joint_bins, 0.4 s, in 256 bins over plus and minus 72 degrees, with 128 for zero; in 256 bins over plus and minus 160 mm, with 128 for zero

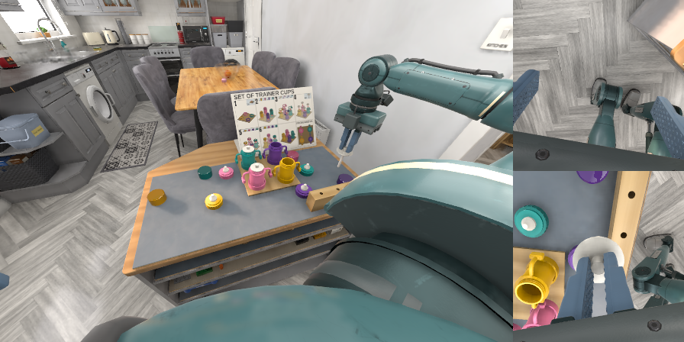R joints 63 109 -58 105 100 -94 90, 276 -553 218, 0 0 -100, -100 3 0, 12. L joints 109 61 -104 111 -80 91 -125, 419 279 199, -1 1 -100, 11 -99 -1, 110. Torso joints 297. Base. Head -38 41. Camera 95 -52 513, 59 -47 -66, -62 -78 0

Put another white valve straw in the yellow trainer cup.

127 93 145 117 114 110 146 1 128 128 128 128 128 128 128 255 128 128 128 128 128 128
